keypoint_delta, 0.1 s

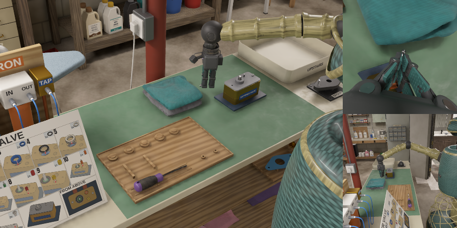R 175 984 1524, 0 100 0, -3 0 100, 3. Base. Camera 1043, 2 60 80, 100 -3 0

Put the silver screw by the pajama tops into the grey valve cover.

R502486500499500505500500496 B500500500
